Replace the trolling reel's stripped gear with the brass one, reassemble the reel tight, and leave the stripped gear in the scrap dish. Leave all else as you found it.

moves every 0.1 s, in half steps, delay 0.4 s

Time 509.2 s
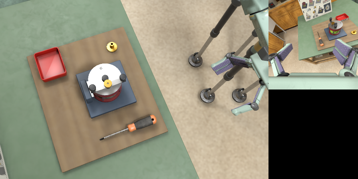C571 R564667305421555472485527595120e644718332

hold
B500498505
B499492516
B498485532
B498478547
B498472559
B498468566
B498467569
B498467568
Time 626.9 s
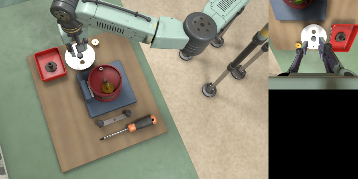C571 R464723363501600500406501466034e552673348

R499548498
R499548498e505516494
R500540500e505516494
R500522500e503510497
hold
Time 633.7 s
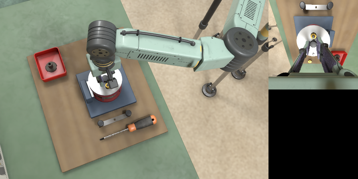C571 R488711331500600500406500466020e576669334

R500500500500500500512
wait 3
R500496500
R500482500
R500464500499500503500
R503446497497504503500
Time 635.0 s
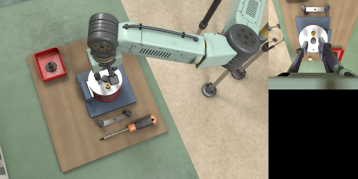C571 R488703331498600498405498468032e576666335

R532498456472552524500e601522475
R532498456470552524500e600532479
R532500454470550524500e602542483
R532502454472550524500e603552488
R536512453472550525500
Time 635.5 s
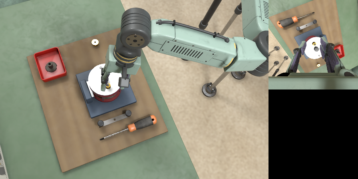C571 R496699320477595481403478509044e594665329

R540524454470546526500
R548546451471540528500
R551564457474530529500
R548576466481518525500e589608535
R542576474487508519500e573592538
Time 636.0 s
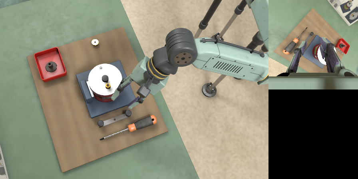C571 R503699310449582474422468553044e621677326

R528558483492504513503e548566531
R518538490494502508503e526542521
R509518495e509518510
Re501504502
hold
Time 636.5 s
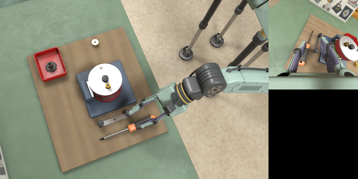C571 R517717299426561473445467577044e646704333

hold
hold
hold
R504508501495502510497
R511516503488504521500
R518526505478504530500
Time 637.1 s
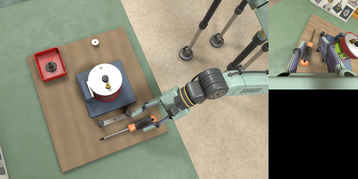C571 R518720298424559472446467578047e649710336

R521530506472506536500e549596575
R521536506471506541500e553574576
R520536504473506540500e553536561
R516538505479504532500e540512540
R509536503486502523500e523500520
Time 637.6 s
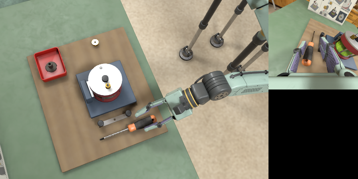C571 R521724299415543469453469583044e654721342

R503536503493502517500e511500509
R502530499495502512460e503500503
R500516500498500507460e500500500
R500506500499500503460
R500500500500500500460
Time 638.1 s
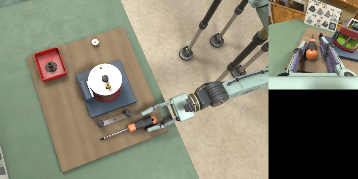C571 R525733300407512466464474590044e665731356

hold
R500500500
hold
hold
hold
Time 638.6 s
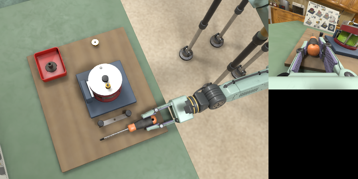C571 R525737300406506467466474591032e666731356

hold
R500482500
R500462500
R500432500503500495500
R501406502505500490500
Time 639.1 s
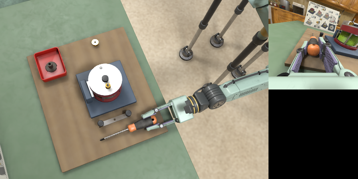C571 R525737300406506466466474590031e666731357

R499394504507500483500e506414458
R497390505511500476500e501380449
R494392506513498469500
R489396506516498465500
R483394505518498463500e459316465
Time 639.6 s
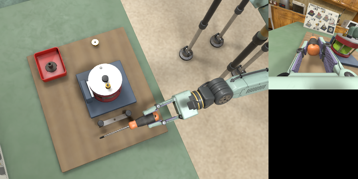C571 R525721301406512467465473590031e667724353

R479396507520496462500e439348473
R473398515525490465500e424368480
R469404522532480467500e415372489
R465414536540468473500e404400488
R463424549548454481500e391442480
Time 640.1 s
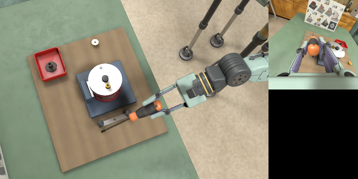C571 R522693302416545469455473585031e663682341

R464446559553438490500e389480472
R467464563555428495500e391498473
R473476561554424500500e400502481
R474480558555420502500e407494491
R477482553553420502500e413492498
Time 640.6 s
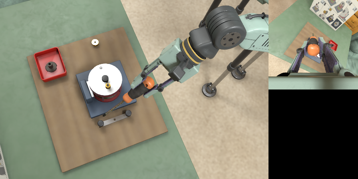C571 R515672309436572472431463562031e639654336

R480482548551422503500e426486504
R482486543551422503500e443476512
R485488540549418503500e459470517
R489492537544416505500e470468518
R492492534537414505500e474472517
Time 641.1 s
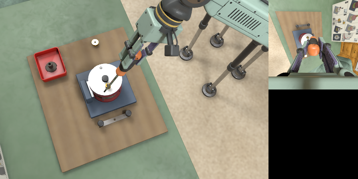C571 R507664327457587477416452475031e614653332

R491494530531412505500e463490509
R488496527528410504500e462490512
R487496525528408504500e468476518
R488494523528408502500e471474520
R489494518526410502500e461496510
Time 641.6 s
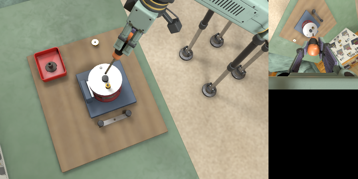C571 R503661336467593485457471415031e603646336

R488496514526410504500
R489496512526410504500
R491494511526410502500e481482519
R490498507523418499500e481482519
R486506502520430496500e475490514
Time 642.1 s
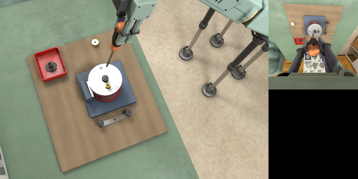C571 R500660343478597486544497410031e594642339

R477518495518450490500e459498515
R470528491514474483500e439510519
R470530491509490481500
R474526491503496484500
R486514494501500491500
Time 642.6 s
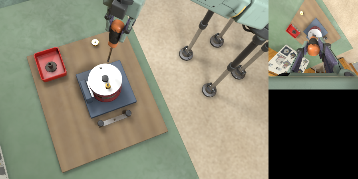C571 R497660344487599494592510463031e587639343

hold
hold
hold
R491504499
R481508500
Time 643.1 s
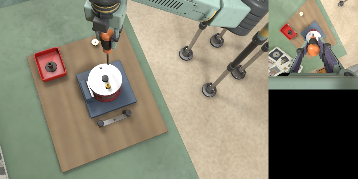C571 R491666342500600500596500471031e573642347

R474510498
R474512498
R482514497500498500500
R491514499
R497512499
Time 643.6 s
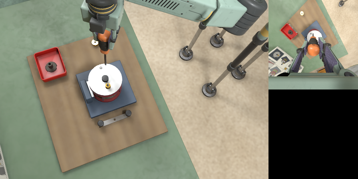C571 R488667342500600500596500470031e571643348

R500512500
hold
hold
hold
R501506497500548500500e503500497
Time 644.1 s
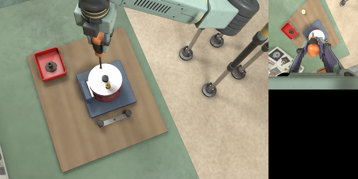C571 R485670342500600500596500471031e568645349

R501506497500598500500
R501506496500620500500
R501506496500620500500e494514494
R501506496500622500500
R499506496500622500500e496512495
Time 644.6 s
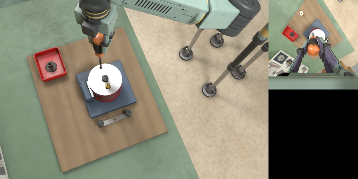C571 R485671341500600500587500450031e568645348

R498506494500622500500
R496506495500620500500e493510498
R497506497500622500500
R495506497500620500500e496506501
R495506497500622500500
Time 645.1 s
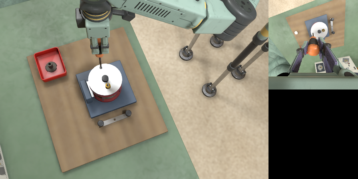C571 R485671340500600500497500400031e567648347

R496506499500622500500e496502501
R497506503498622501500
R496506501500620500500e498500501
R496506501500622500500
R496506501500620500500e498500501
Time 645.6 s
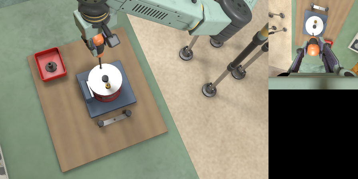C571 R485671340500600500410500457031e565650347

R497506503500624500500e498500501
R495506504499614498500e497498503
R497498503499574498500
R500492500500520500500
R503490497501458502500e504484505
